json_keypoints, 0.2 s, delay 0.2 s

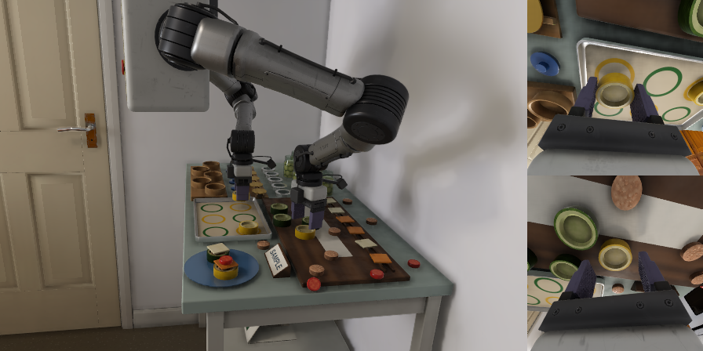R 359 -108 63, 0 0 -100, 28 -96 0, 68. L 233 153 53, 0 0 -100, -11 -99 0, 53. Base. Camera -38 -1059 495, 26 92 -29, 96 -26 4
{"right": {"points": [358.5, -107.5, 183.5, 346.6, -65.5, 63.4, 371.2, -149.7, 63.5]}, "left": {"points": [233.0, 153.6, 172.8, 229.2, 116.9, 52.9, 237.0, 189.5, 52.7]}, "base": [0.0, 0.0, 0.000]}

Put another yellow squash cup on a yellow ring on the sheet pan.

{"right": {"points": [357.5, -107.4, 158.9, 346.2, -67.3, 38.8, 369.6, -147.6, 38.9]}, "left": {"points": [232.1, 154.0, 148.8, 228.4, 117.9, 28.9, 236.1, 189.2, 28.6]}, "base": [-0.3, 0.1, 0.000]}
